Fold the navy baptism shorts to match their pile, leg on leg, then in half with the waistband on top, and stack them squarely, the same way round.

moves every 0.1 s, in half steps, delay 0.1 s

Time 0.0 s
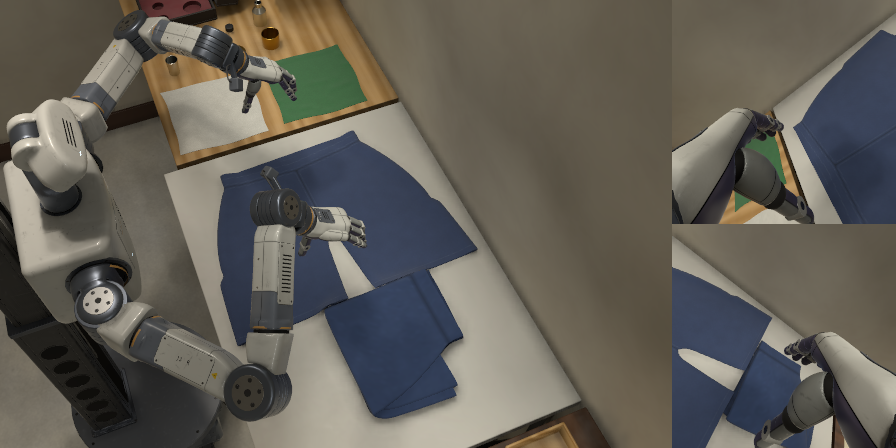C556 R491817452500600500593500537096t515488623i521606624m504606625r487607622l472604602e461804367 L455818550500600500407500463096t515512623i521394624m504394625r487393622l472396602e376805592

hold
B500500506
B500500520
B500500538
B500500552
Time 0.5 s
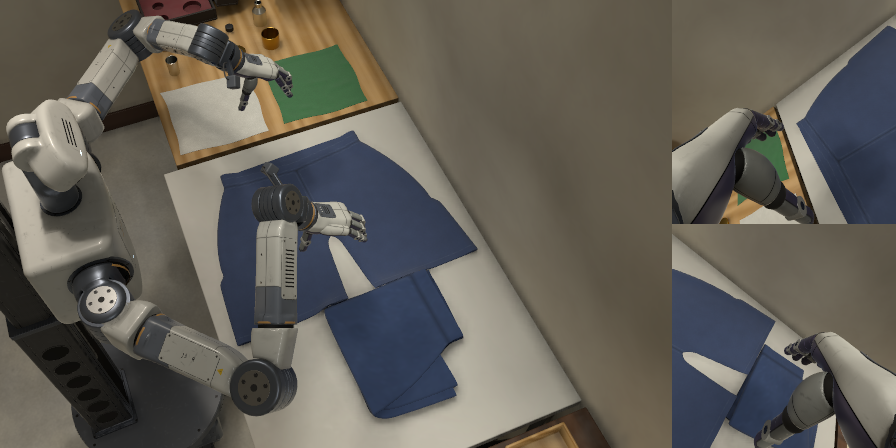C556 R491817457500600500591500540096t515488623i521606624m504606625r487607622l472604602e463804370 L452818554500600500409500460096t515512623i521394624m504394625r487393622l472396602e372805593

B500500559
B500500559
B500500549
B500500534
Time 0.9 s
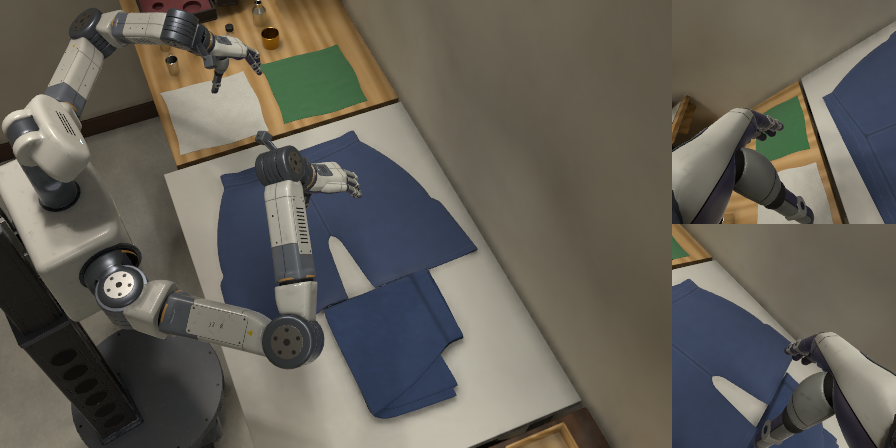C556 R488817482500600500583500556096t515488623i521606624m504606625r487607622l472604602e476804390 L432818571500600500417500444096t515512623i521394624m504394625r487393622l472396602e349805595

B500500515
hold
hold
R517512499t500510501i500490501m500489500r500489500l500492504 L516512501500502500500t500490501i500510501m500511500r500511500l500508504 B500500501
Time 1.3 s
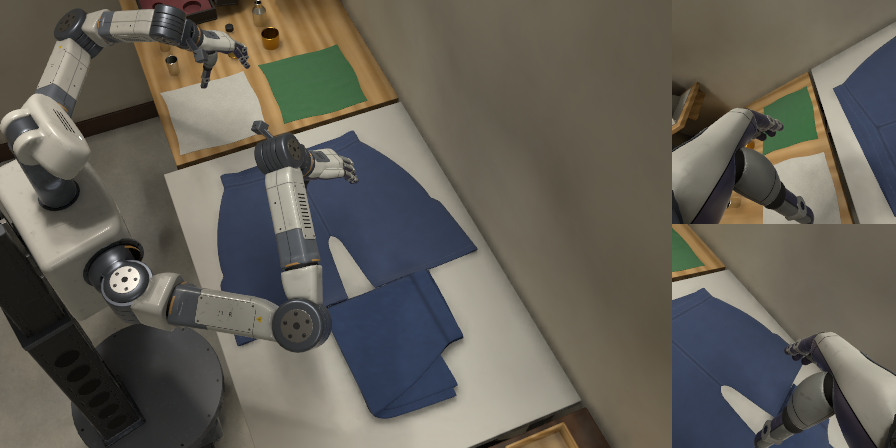C556 R487817488500600500581500559096t515488623i521606624m504606625r487607622l472604602e480804398 L428818574500600500419500441096t515512623i521394624m504394625r487393622l472396602e340805594

R532524503500502500500t500512501i500488501m500488500r500488500l500491505 L530524503t500489501i500512501m500512500r500512500l500509505
R546536505t500514501i500487500m500488500r500489500 L544536504500504500500t500486501i500513500m500512500r500512500
R555542506500502500500t500512500i500489500m500488500r500489500l501493503 L551540504500504500500t500488500i500511500m500512500r500512500l501507503
R561546504500502500500t500509501i500496501m500497500r500493500l501494502 L554544502500506500500t500491501i500504501m500503500r500507500l501506502
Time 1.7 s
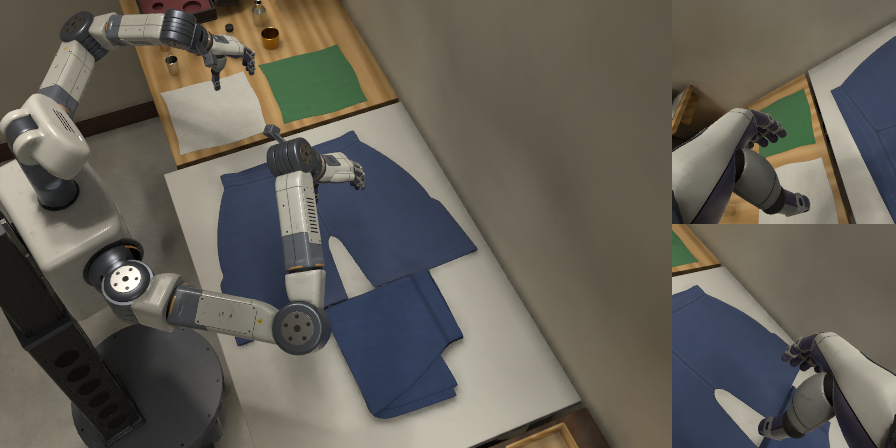C556 R494822489500600500581500559075t515502625i521591625m504593625r488594622l472596607e479807398 L434823575500600500418500443075t515498625i521409625m504407625r488407622l472404607e343806594

R564548504500504500500t500503500i500496500m500497500r500497500l500498501 L557546502500506500500t500497500i500504500m500503500l500502501
R566550505t500508500i500495500m500498500r500498500l500496501 L562550505502506499500t500492500i500505500m500502500r500502500l500504501
R572554505500504500500t501521497i500488499m500493499l500497501 L566554505502506499500t501479497i500512499m500507499
R576556505502504499500t500504500i500498500m500497500 L569556505500506500500t500497500i500502500m500502500
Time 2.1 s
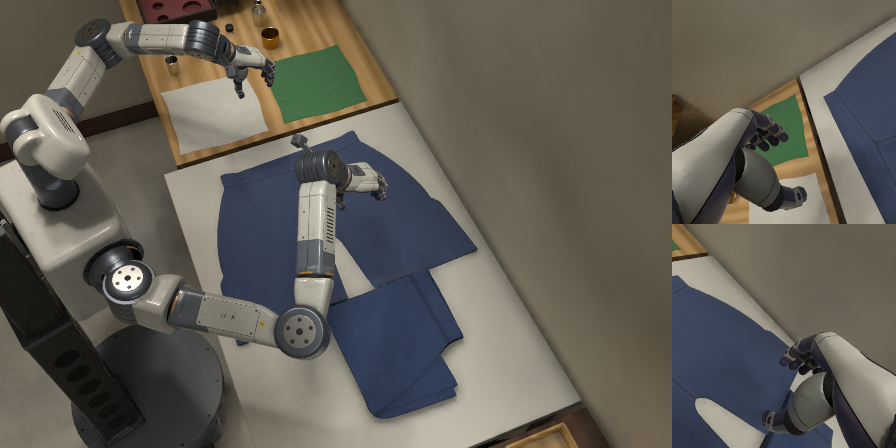C556 R507832490499600499582501557059t515512625i521584626m504587625r488587622l473589609e479811397 L446833575500600500416500446059t515488625i521416626m504413625r488413622l473411609e351811593

R579560505502504499500t500492500i500504500 L574558504500508500500t500508500i500496500
R580562506500504497500 L574558504502508499500e547522482
R582560508500504497500m500501500 L575560503500508497500e545520480
R580560506502504499500 L575560506499508498500
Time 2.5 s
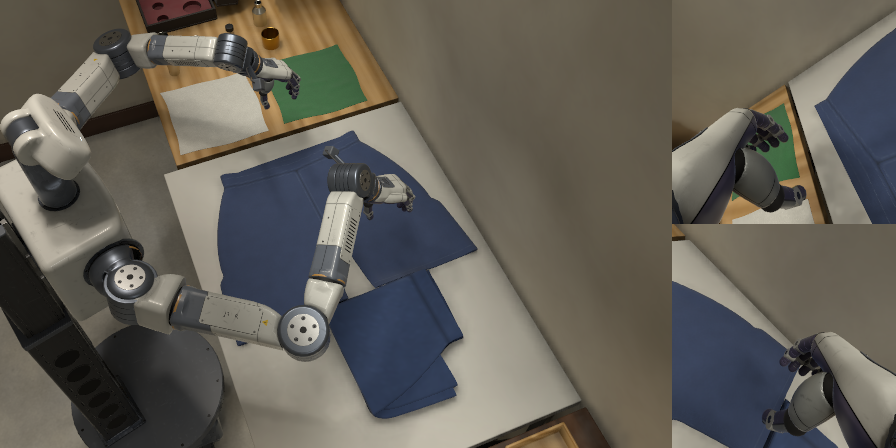C556 R523844491500600500584501555060t515510625i521585626m504585625r488586622l473588609e480815399 L460845576499600500413500451061t515491625i521415626m504414625r488414622l473412609e361816589

R580562506500504500500 L575560506500508500500
R582562505500504500500 L574560504502506499500
R579558508502504499500 L574558504502506499500
R576556507500504497500 L571558504500506497500
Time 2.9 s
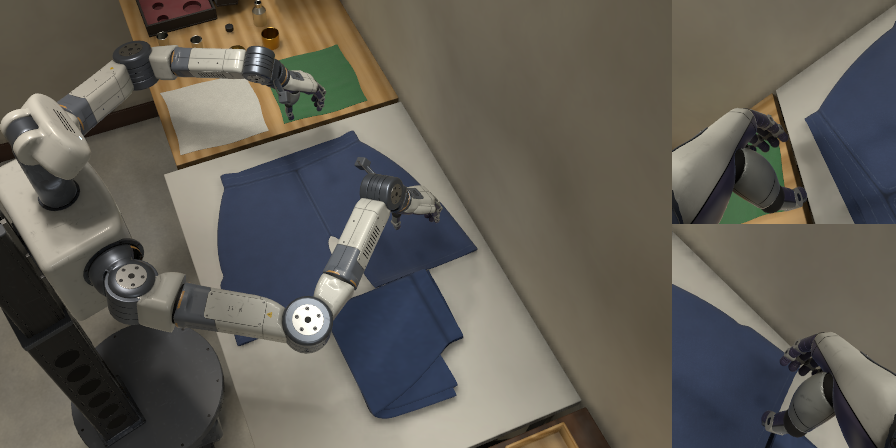C556 R540857492499600500585501552062t515508624i521585626m504586625r488586622l473588609e481820406 L476857577499600500411499455062t515492624i521415626m504414625r488414622l473412609e372820584

R573554507500504497500 L568552503500506497500
R569552505 L564550504502506499500
R566550505502504499500 L561548504500506500500
R562546505 L558544503500506500500
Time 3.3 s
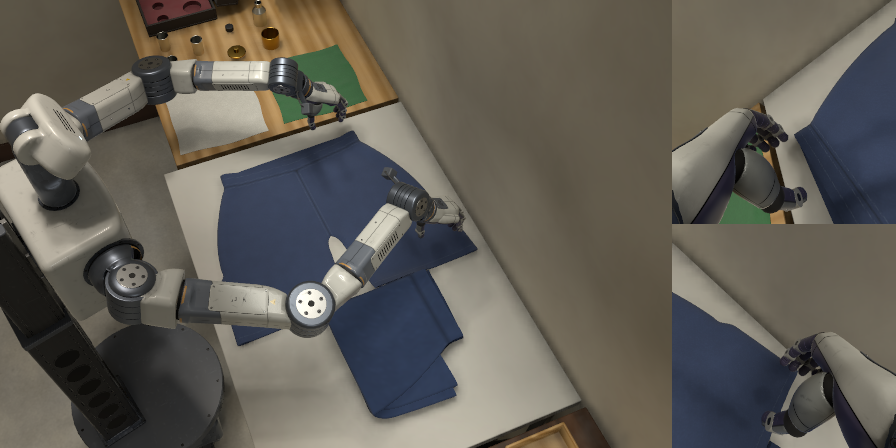C556 R555868493499600500586501551062t515508624i521585626m504586625r488586622l473588609e481823416 L489868578499600500409499459062t515492624i521415626m504414625r488414622l473412609e383824575

R558540506 L552540503500506497500
R550534507500502497500 L545534503500504497500
R540528507 L538530504
R524516505 L524518502502502499500
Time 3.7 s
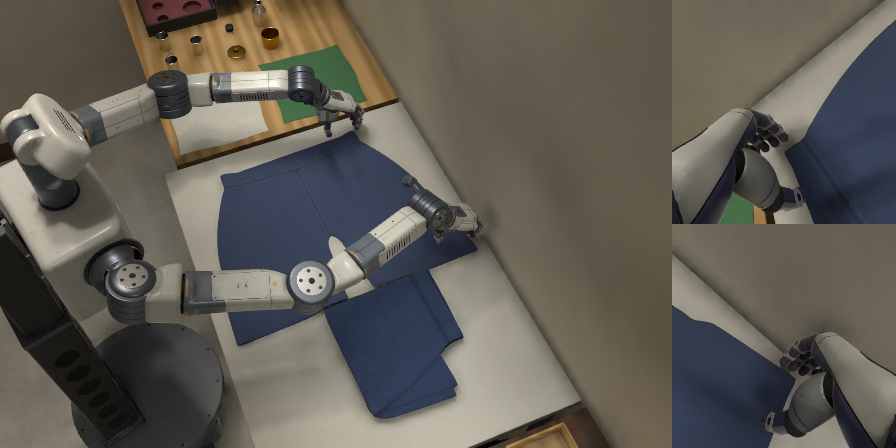C556 R566876494500600500587500549062t515508624i521585626m504586625r488586622l473588609e480825429 L499876579499600500407499463062t515492624i521415626m504414625r488414622l473412609e393826565

R510504503500502500500 L510506500
hold
R498498501
hold
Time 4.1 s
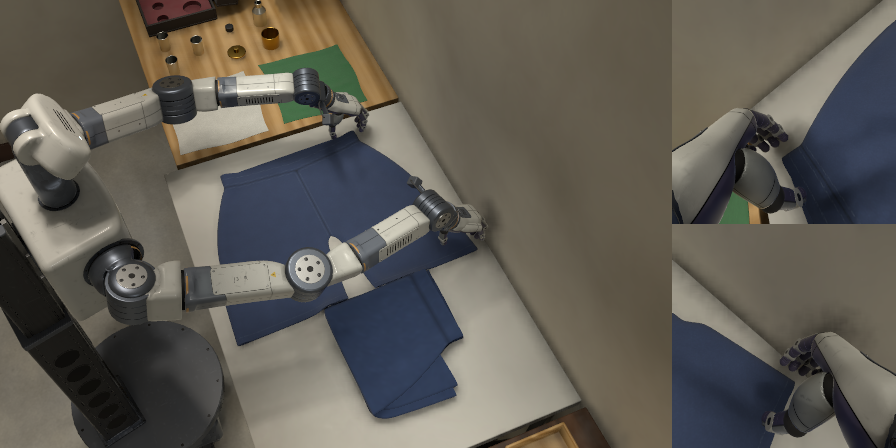C556 R568877495500600500587500548062t515508624i521585626m504586625r488586622l473588609e479824436 L502877579500600500407500464062t515492624i521415626m504414625r488414622l473412609e397826560

hold
hold
R500508500 L498508501
R499518498 L497518500
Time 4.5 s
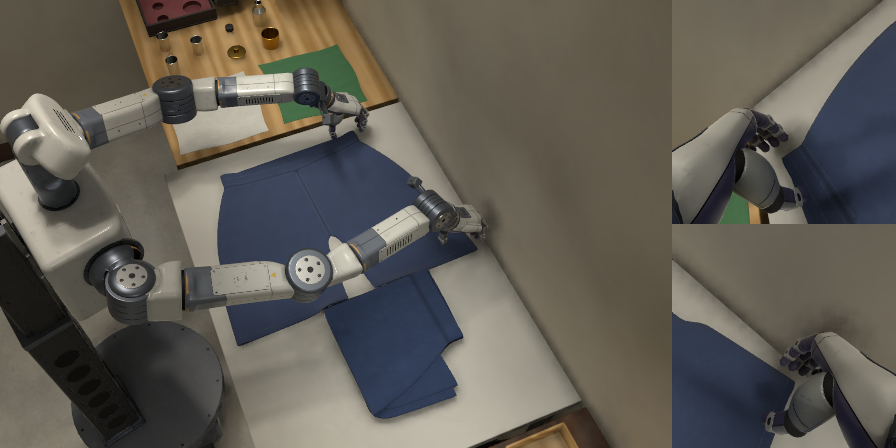C556 R568878495500600500588500548062t515508624i521585626m504586625r488586622l473588609e479824436 L502878579500600500407500463062t515492624i521415626m504414625r488414622l473412609e397826561

R497526500 L497526500
R498528497 L497526500
R498526497 L497526500
R498522497 L497522500
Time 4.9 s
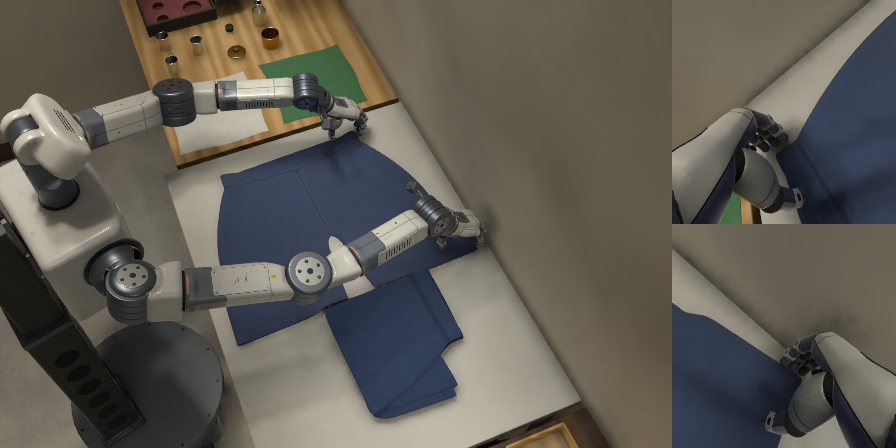C556 R567883494500600500588500548062t515508624i521585626m504586625r488586622l473588609e479826436 L501882579500600500407500463062t515492624i521415626m504414625r488414622l473412609e396829560

L500514500499500498500
L500504500
R501500502
hold
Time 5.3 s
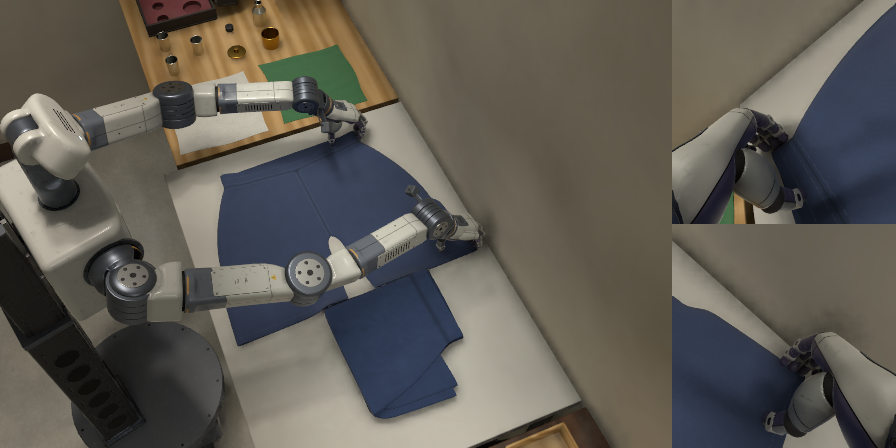C556 R567885494500600500588500548062t515508624i521585626m504586625r488586622l473588609e479828436 L501885579501600500407500463063t515492624i521415626m504414625r488414622l473412609e396830560

hold
hold
R500502500 L500502500
R500504500 L500504500
R498506501 L500506500
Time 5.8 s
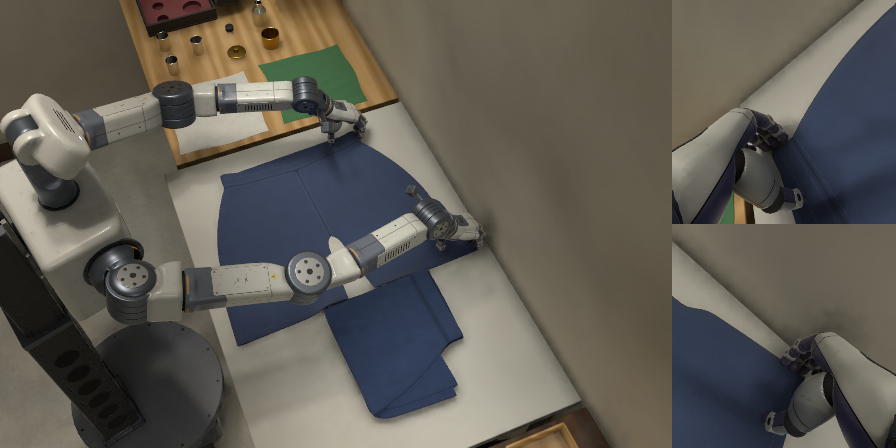C556 R567885494500600500588500548062t515508624i521585626m504586625r488586622l473588609e479828436 L501885579500600500407500463063t515492624i521415626m504414625r488414622l473412609e396830560

R498506501 L500506500t499500500
R500508500 L500508500
hold
R500508500
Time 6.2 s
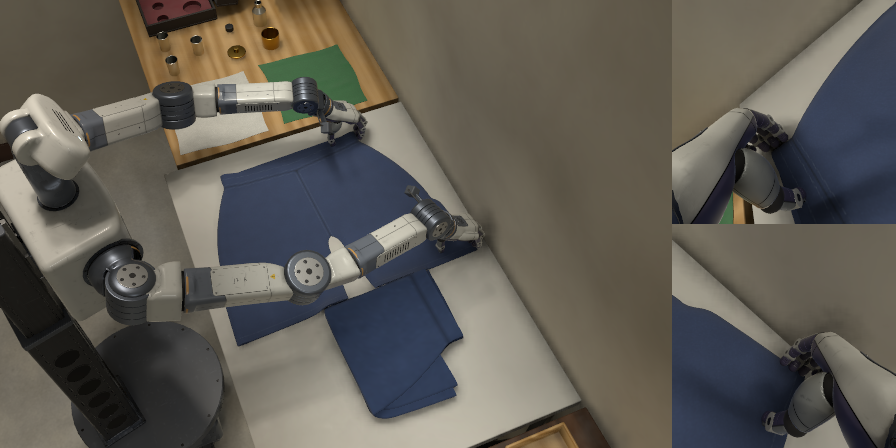C556 R567885494500600500588500548062t515508624i521585626m504586625r488586622l473588609e479828437 L501885579501600500407500463062t515492624i521415626m504414625r488414622l473412609e396831560

hold
R502510499t500499500 L501508502
Rm500499500
L501510502
hold
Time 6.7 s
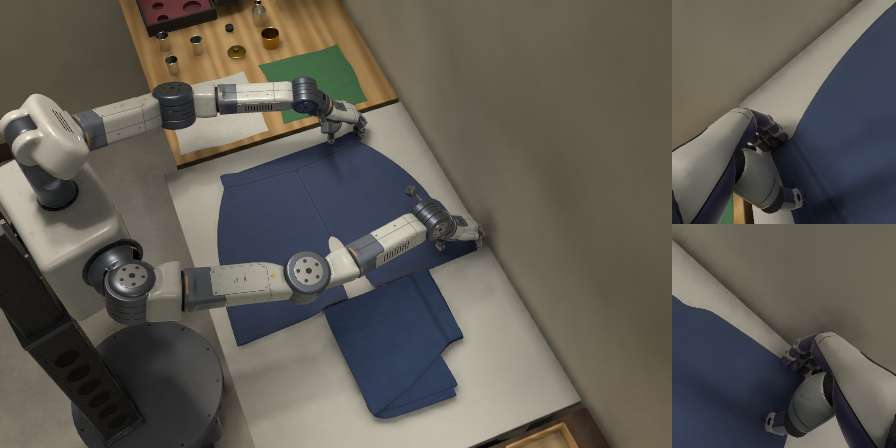C556 R567885494500600500588500548062t515508624i521585626m504586625r488586622l473588609e478828437 L501885579500600500407500463062t515492624i521415626m504414625r488414622l473412609e396831560

hold
R499510498t500505500i500495500m500495500r500495500l500496500 L498508501t500495500i500505500m500505500r500505500l500505500
R498510497 L497510500
R496510495t500505500m500495500r500495500l500497499 L496510501t500495500m500505500r500505500
R498510497t500505500i500495500m500495500r500495500l500497500 L496510501t500495500i500505500m500505500r500505500l500504500
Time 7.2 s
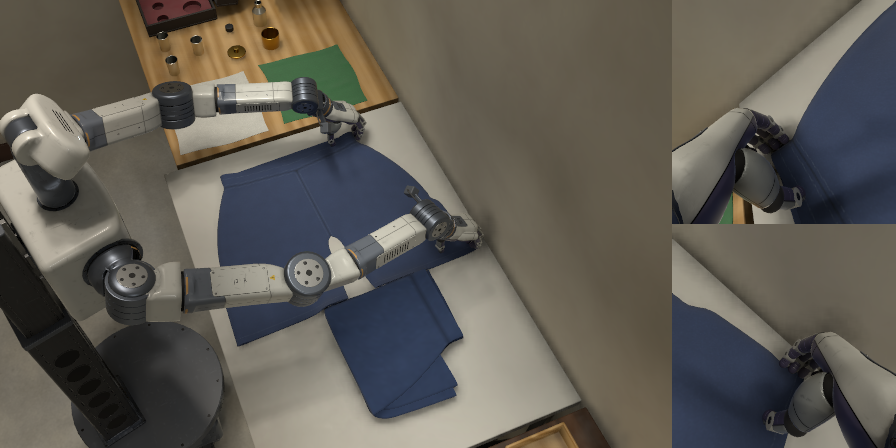C556 R567885494500600500587500548056t515511624i521581626m504582625r488582622l473584610e479828436 L500885578500600500407500463056t515489624i521419626m504418625r488418622l473417609e396831560

R498510497t500505500i500495500r500495500l500496500 L496510501t500495500i500505500m500505500r500505500l500504500
R498510497i500495500m500495500r500495500l500495500 L496510501i500505500m500505500r500505500l500504500
R496510495t501505500i500495500m500496500r500495500 L496510498t500495500i500506500m500505500r500505500l500504500
R496510495i500495500m500496500r500495500l500496500 L496510498i500506500m500505500r500505500l500504500
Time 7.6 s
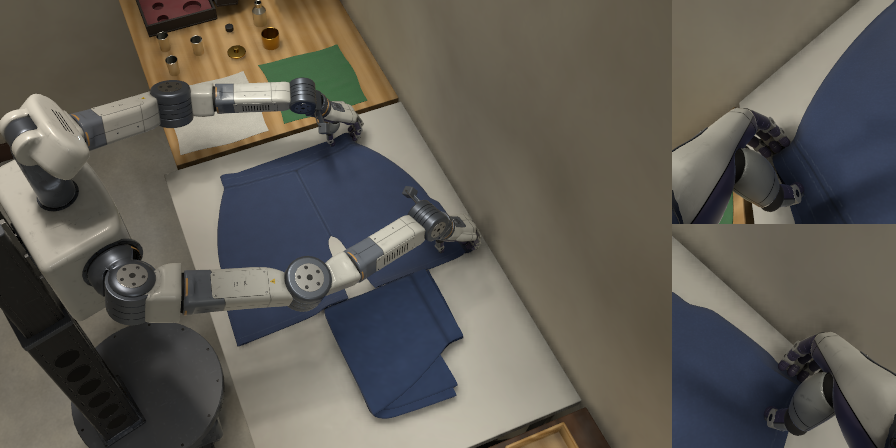C556 R566885494500600500588500548047t514514624i521576626m504576625r488576622l473579609e479829433 L499885578500600500407500463046t515486624i521424626m504424625r488424622l473422609e394831562

R496510495t501504500i500494500m500496500r500495500l500495500 L494510499t500501500i500506500m500505500r500505500l500504500
R496510495t500504500i500494499m500496500r500495500l500495500 L496510501i500506500m500505500r500505500l500504500
R496512495t500504500i500494499m500496500r500495500l500495500 L496510501i500506500m500505500r500505500l500504500
R496510495t500504500i500495500m500496500r500495500l500495500 L494512499i500506500m500505500r500505500l500505500
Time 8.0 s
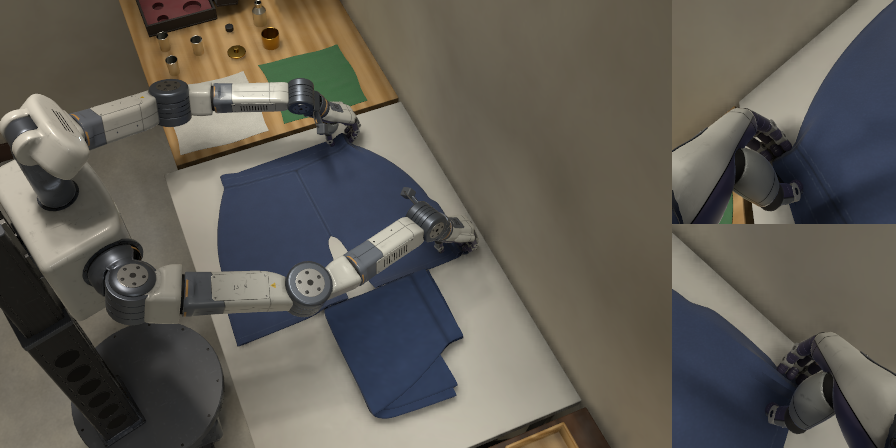C556 R565885493500600500587500548036t515519624i521570625m504571625r488570622l473573609e479829431 L498885578501600500407500463037t515483624i521431626m504430626r488431622l473427609e393832563

R496510495t500504500m500496500r500495500l500495500 L493510498i500507500m500506500r500505500l500505500
R498510497t500504500i500496500m500496500r500495500l500495500 L494512499i500507500m500506500r500505500l500505500
R496512495t500504501i500495500m500496501r500495500l500495500 L494512499i500507500m500506500r500505500l500505500
R496510495t500504500i500495500m500496500r500494500l500495500 L493510500i500508499m500506499r500505500l500505500
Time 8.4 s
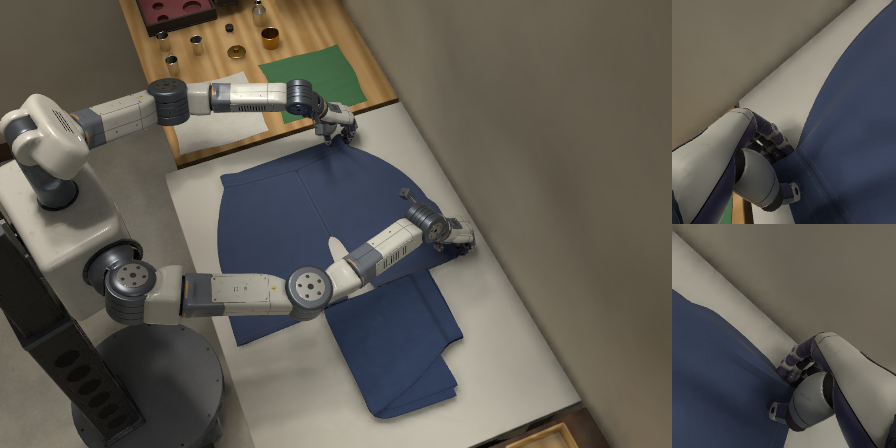C556 R564885492500600500588500548027t515523624i521565625m504566625r488563622l473567609e480829428 L497885577501600500407501464030t515483624i521438626m504438626r488437622l472433609e392832564

R496510495t500505500i500495500m500496500r500494500l500495500 L493510500i500508499m500506499r500505500l500506500
R496512495499500498500t500505500i500494500m500495500r500494500l500495500 L494512499i500508500m500505500r500505500l500506500
R496510495i500494500r500494500l500495500 L494512499i500506499m500504500r500505500l500506500
R496510495t500505500i500494500m500496500r500494500l500495500 L493510498i500507498m500505500r500506500l500506500
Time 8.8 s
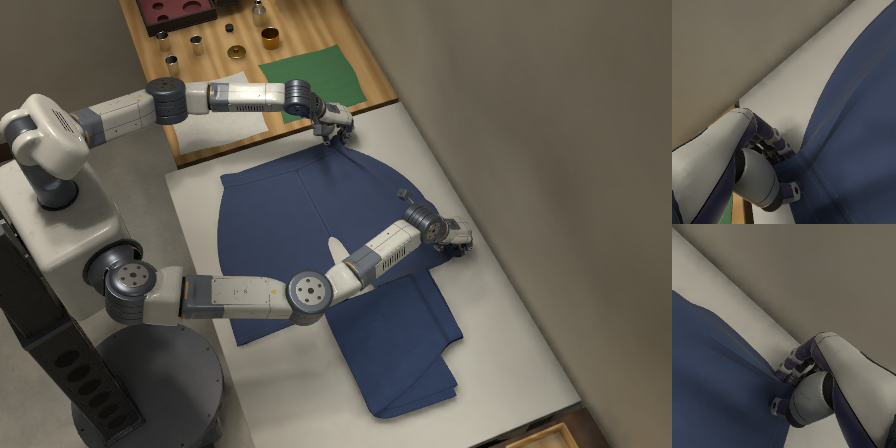C556 R562885492501600500587499548016t515528624i521559626m504560625r488556622l472560609e480830426 L496885577501600500407501463023t515483624i521446626m504444625r488444622l472441609e391833566

R499510496t500505500i500493499m500495500r500494500l500495500 L494512499i500506498m500505500r500506500l500506500
R498510494t500505500i500493499m500495500r500494499l500495500 L494512499m500505500r500506500l500506500
Rt500506500i500494499m500495500l500495500 L496510501m500505500r500505500l500506500
R499512496t500506500i500495499m500495500l500494500 Lt500489499m500501499
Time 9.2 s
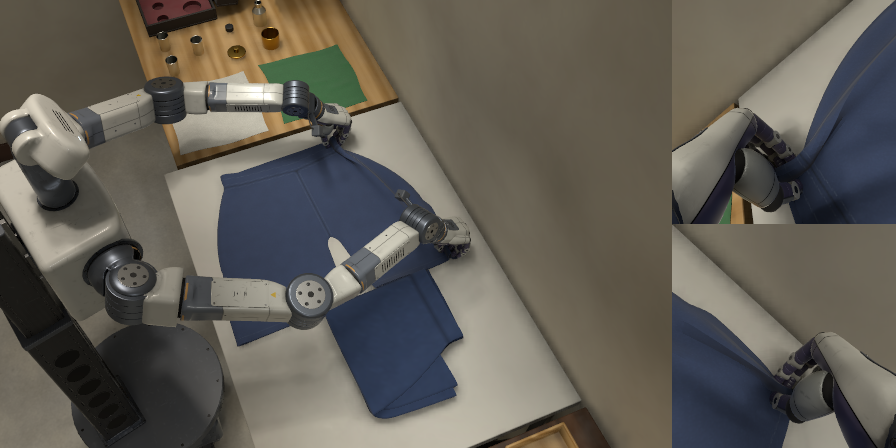C556 R562885491501600500587499549005t515533625i521552626m504555625r487548622l472554609e480830424 L495885576501600500407501463016t515483624i521452624m504450625r488451622l472448610e390833567

Rt500507500i500495499m500495500r500499500 L498512501t502475495i498508496m500504497
Rt500502500m500495500 Lt503463489i498515493m501507495
R503512498t500506499i499497499m500498499 Lt503467488i498516492m501508496
R503512498t501519494i498489496m500495497 Lt504469488i499518491m501509496
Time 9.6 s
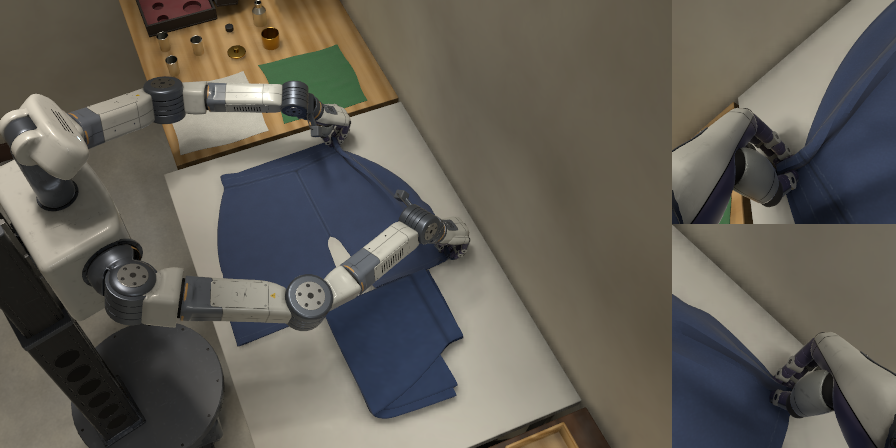C556 R561885491501600500587499548002t515534626i522551626m504551626r487547622l472549609e480830423 L495885576501600500407501463002t515470622i520453624m505453624r488453622l472451610e389833567

Rt503532487i498483493m501492495 Li498519490m500510496
Rt505540480i498479490m501489494 Lt503469488
Lt503469487
Lt503468487
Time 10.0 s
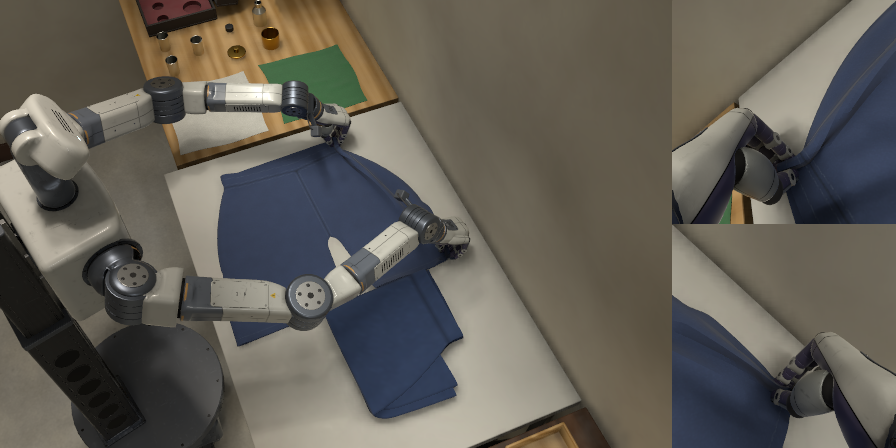C556 R561885491501600500587499548001t514536625i520551626m504552626r487547622l472549609e480830423 L495885576501600500407501463000t516469623i521453625m503455624r488453622l472451610e389833567

Li497519490
R502508499 L501510502
R502498499 L501504502t503468486
R502484499500500500500 L500496503
R500468497502500496500 L498486501503498498500
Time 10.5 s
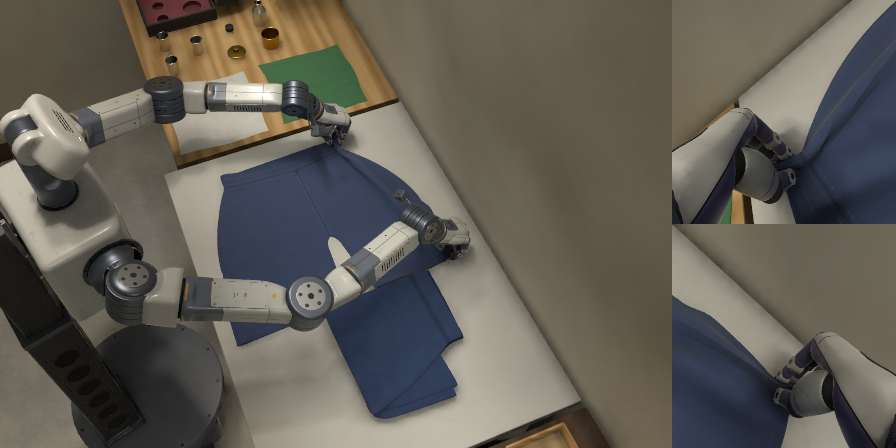C556 R561885491500600500588500548000t515536625i521551626m504552626r487547622l472549609e480830423 L495885576501600500407500463000t516469623i521452625m503455625r488453622l472451610e389833567

R496454495504502495500 L496478498504498495500
R491448494504502495500 L493472498502500493500
R488446494504502495500 L493470498502500493500
R487446493502502493500 L492468496502500493500
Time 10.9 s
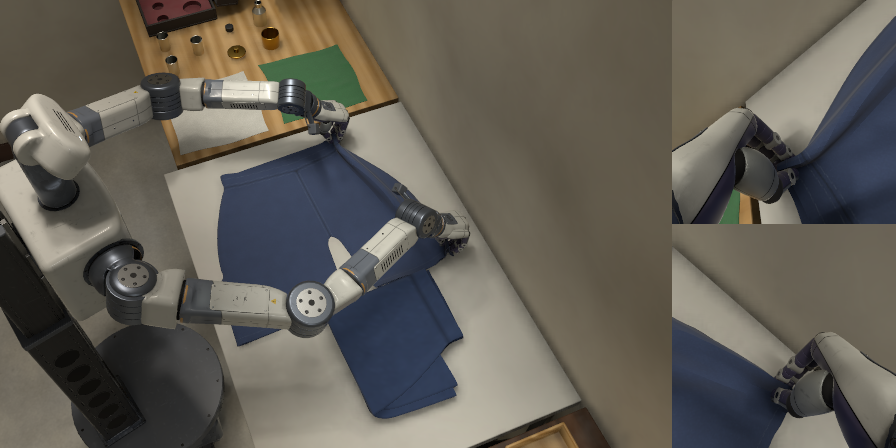C556 R560876490504600502588496548000t515536625i521551626m504552626r487547622l472549609e481827418 L494881576504600502407504463000t516468623i521452625m503455625r488453622l472451610e387833569

R484444492504502492500 L489466496502498493500
R478442491504500492500 L486466495502498493500
R473440488504500492500 L484466495504498492500
R468440484504502492500 L482466493504500492500
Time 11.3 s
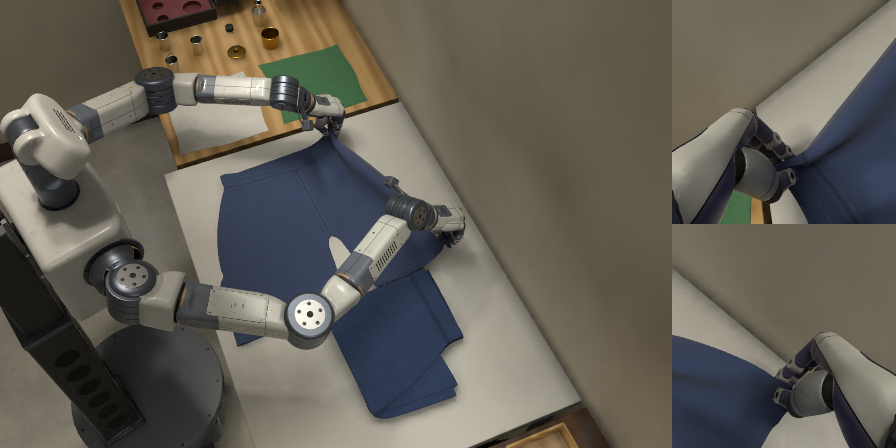C556 R557864489510599505588489547000t515536625i521551626m504552626r487547622l472549609e481823410 L492874575509600504408510462000t516468623i521452625m503454625r488453622l472451610e383832573

R465440484505502494500 L480466493504500492500
R461440482505502494500 L477466490504500492500
R457444480504502492500 L475468487503500490500
R450448478504502492500 L472470486501498492500e471492522
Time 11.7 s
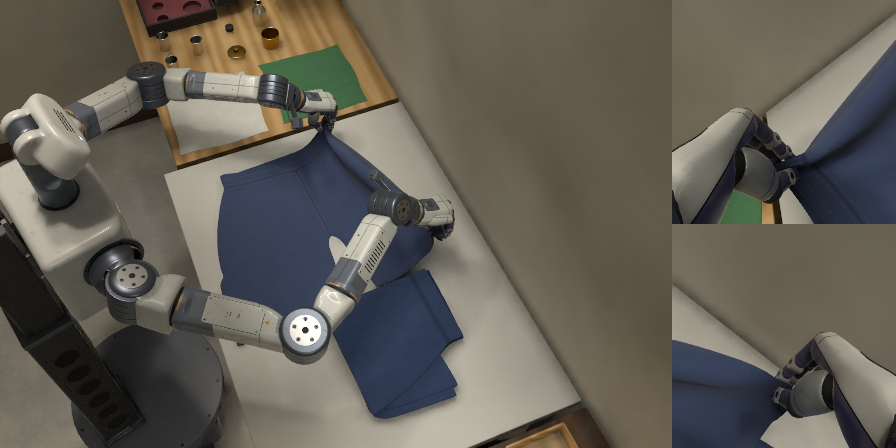C556 R550852486515599508588483545000t515536625i521551626m504552626r487547622l472549609e480820400 L488867573515599507409517462000t516468623i521452625m503454625r488453622l472451610e378831577

R447450477504502492500 L470472487502498493500
R446452476502502493500 L470472487504500492500
R443456475502500493500 L467474487504500492500
R442460474504500492500 L466478485504498492500
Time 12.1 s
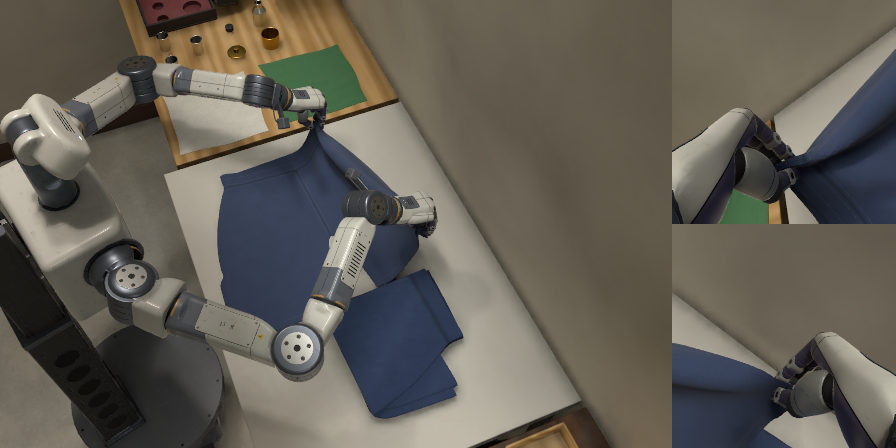C556 R539842481521597510587477543000t515537625i521551626m504552626r487547622l472549609e477817390 L482861571521597509410523462000t516468623i521452625m503454625r488453622l472451610e372830582

R442466474505502494500 L466480485504498492500
R442470474504502495500 L466482485502500493500
R442474474502502493500 L467484487502500493500
R443478475502500493500 L469488486502500493500
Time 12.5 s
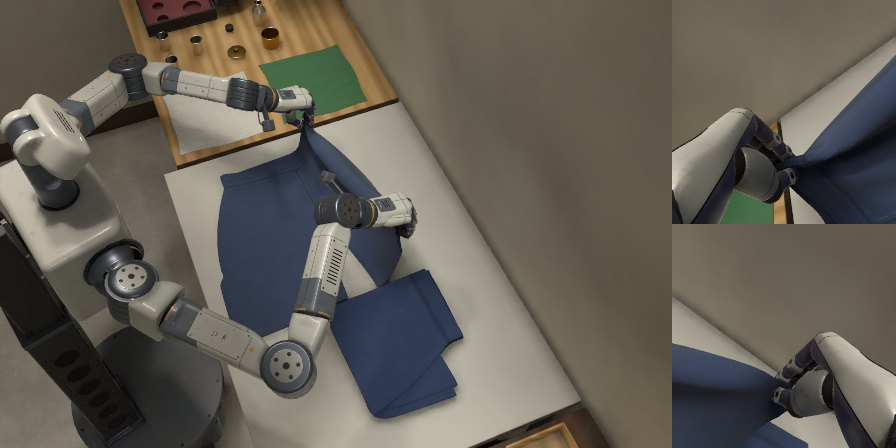C556 R527835476527596513586471541000t515537625i521551626m504552626r487547622l472549609e473815381 L476857568527596512412529462000t516468623i521452625m503454625r488453622l472451610e365831585

R447484477504500495500 L470492487504498495500
R451486479502502496500 L473492488504500495500
R454490480502502496500 L474492489502500493500
R458492482502500496500 L477494490
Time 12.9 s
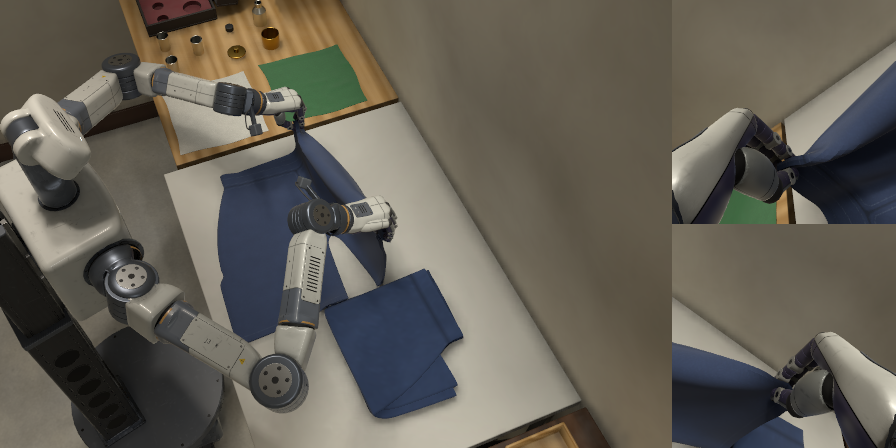C556 R517832471531594514585466539000t515537625i521551626m504552626r487547622l472549609e469814374 L470855565531594514414534462000t516468623i521452625m503454625r488453622l472451610e361832586

R463494485502500496500 L480496490500498497500
R478496491 L488498494e491498504
L496500498502500499500e495494504
hold
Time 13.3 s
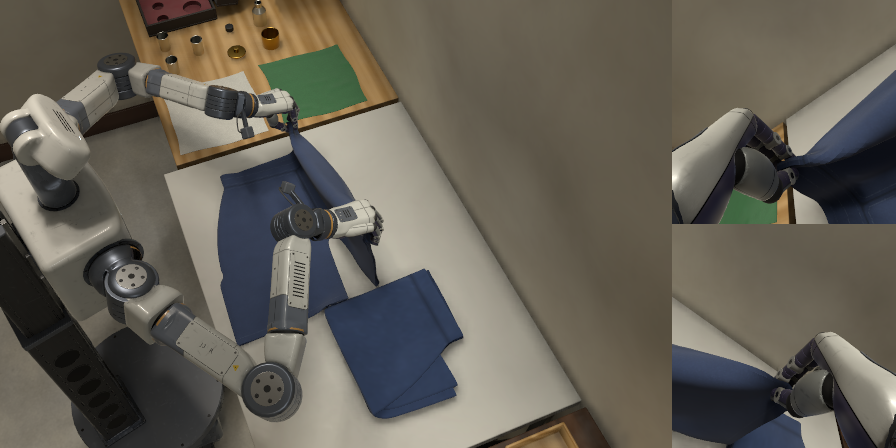C556 R511830468533593515585463539000t515537625i521551626m504552626r487547622l472549609e466813370 L467854564533593515415536462000t516468623i521452625m503454625r488453622l472451610e358833587

hold
hold
hold
hold
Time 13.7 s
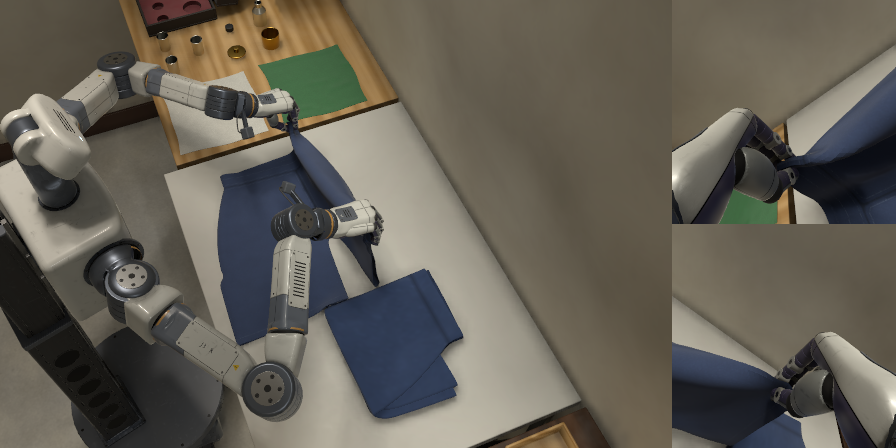C556 R511831468533593515585464539000t515537625i521551626m504552626r487547622l472549609e466813370 L467854564533593515415536462000t516468623i521452625m503454625r488453622l472451610e357832588

hold
hold
hold
hold
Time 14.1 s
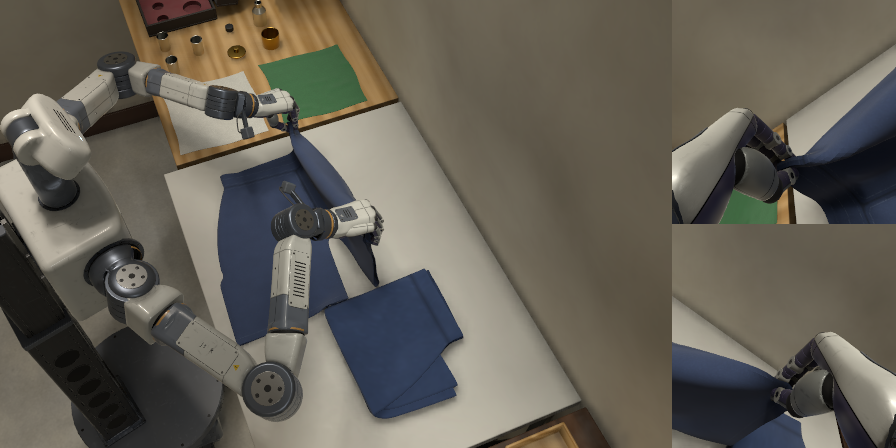C556 R511831468533593515585464539000t515537625i521551626m504552626r487547622l472549609e466813370 L467854564533593515415536462000t516468623i521452625m503454625r488453622l472451610e357832588

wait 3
L498502501
Re498492497 Le497496500
R500502500e496484495 Le497490500
Re496480495 L500500500e498488497
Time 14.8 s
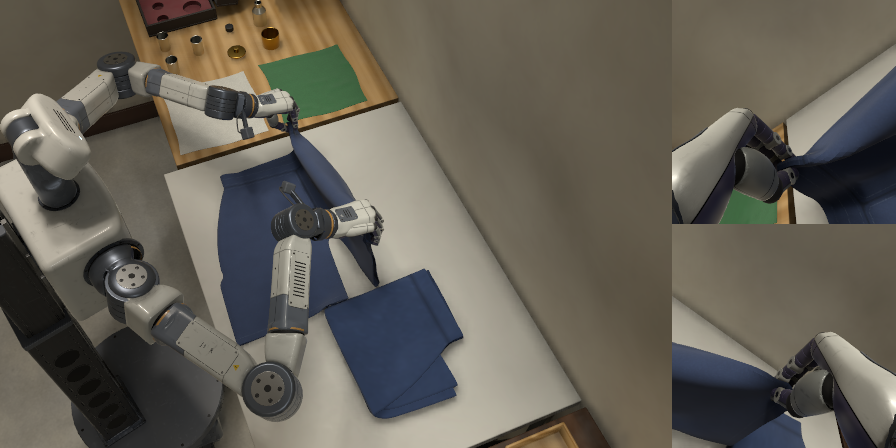C556 R511831468533593515585464539000t515537625i521551626m504552626r487547622l472549609e466813370 L467854564533593515415536462000t516468623i521452625m503454625r488453622l472451610e357832588

Re496478495 Le496486495
Re496474495 Le495484496
Re496472495 Le495482496
Re496470495 Le495480496
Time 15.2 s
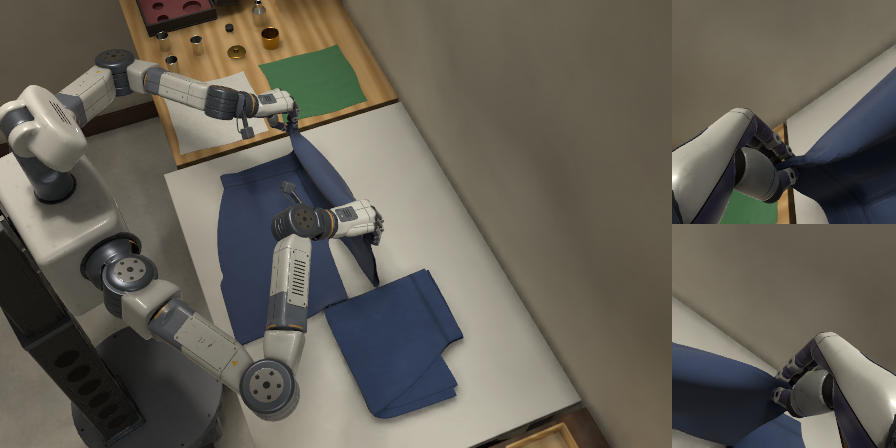C556 R511831468533593515585464539000t515537625i521551626m504552626r487547622l472549609e466808369 L467854564533593515415536462000t516468623i521452625m503454625r488453622l472451610e356829587

Re496468495 Le494478495
Re496466495 Le495478494
Re498466497 Le495478494
Re498466497 Le495478494
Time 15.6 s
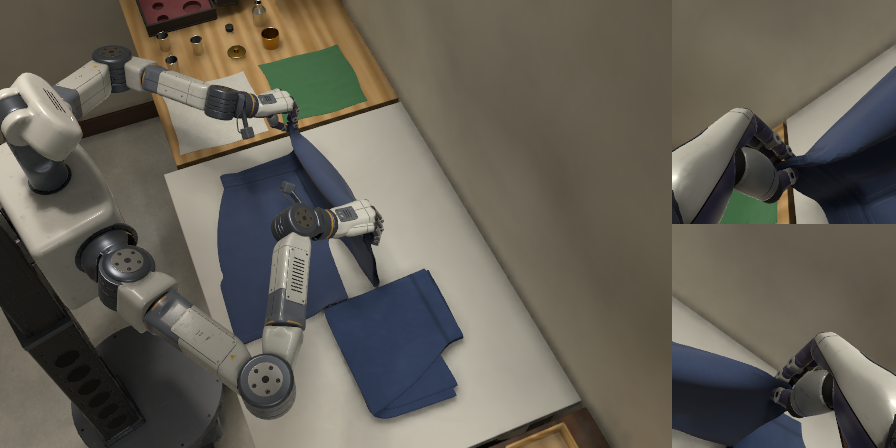C556 R511831469533593515585464539000t515537625i521551626m504552626r487547622l472549609e465802368 L467854564533593515415536462000t516468623i521452625m503454625r488453622l472451610e355825586

Re498468497 Le495478494
Re499468498 Le495478494
Re499468498 Le497478492
Re498468501 Le496478491
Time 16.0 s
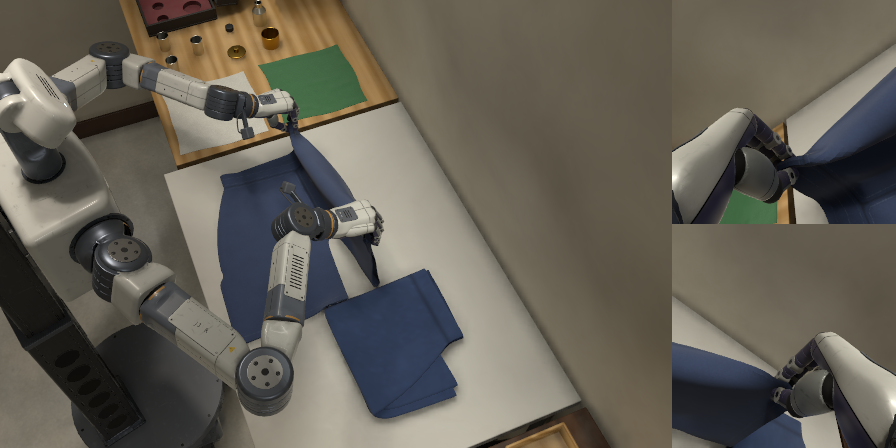C556 R511831468533593515585464539000t515537625i521551626m504552626r487547622l472549609e465795368 L467854564533593515415536462000t516468623i521452625m503454625r488453622l472451610e355820585

Re498466501 Le496476491
R499498498e498468501 Le497476492
Re500476500 Le498480494
Re501482502 Le498488497
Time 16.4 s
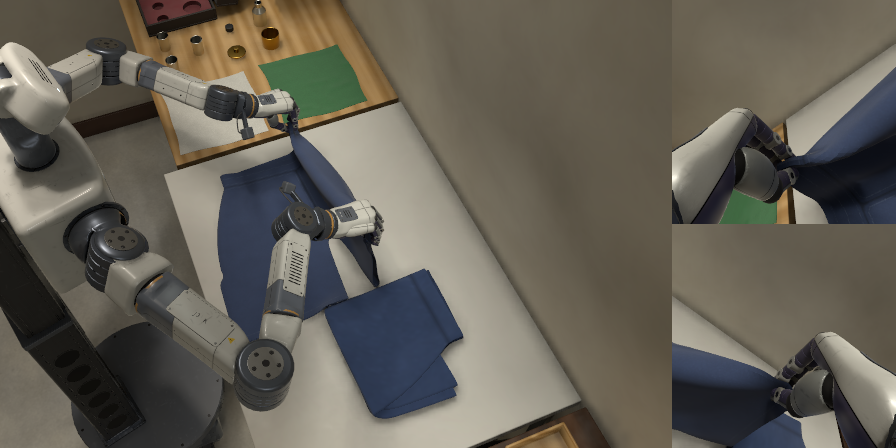C556 R511831468533593515585464539000t515537625i521551626m504552626r487547622l472549609e464788368 L467854564533593515415536462000t516468623i521452625m503454625r488453622l472451610e354815583

Re501488502 L500498500e498492497
Le498494497
R500498500
hold
